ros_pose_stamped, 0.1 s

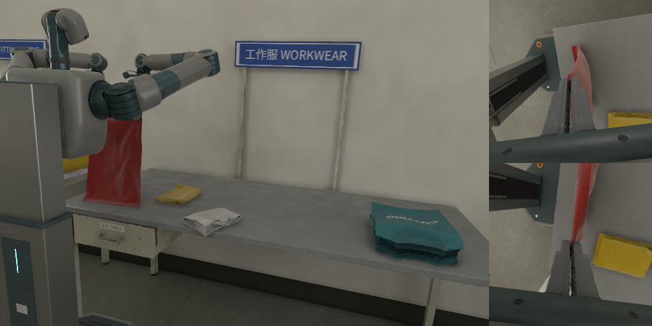R 431 -58 1218, -23 1 -97, 97 0 -23, 4. L 431 197 1216, -24 0 -97, 97 0 -24, 4. Base. Camera -934 -965 1375, 94 26 -22, 28 -96 5
right_pose: {position: {x: 0.4308, y: -0.0575, z: 1.2176}, orientation: {x: -0.703, y: -0.702, z: 0.080, w: 0.085}}
right_gripper: {position: 0.0040}
left_pose: {position: {x: 0.4310, y: 0.1973, z: 1.2163}, orientation: {x: -0.703, y: -0.701, z: 0.085, w: 0.083}}
left_gripper: {position: 0.0038}
base: {forward: 0.0000, left: 0.0000, turn_left: 0.000}

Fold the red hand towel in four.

right_pose: {position: {x: 0.4733, y: -0.0579, z: 1.2027}, orientation: {x: -0.704, y: -0.701, z: 0.077, w: 0.080}}
right_gripper: {position: 0.0000}
left_pose: {position: {x: 0.4733, y: 0.1969, z: 1.2003}, orientation: {x: -0.704, y: -0.702, z: 0.076, w: 0.074}}
left_gripper: {position: 0.0000}
base: {forward: -0.0001, left: 0.0001, turn_left: 0.000}
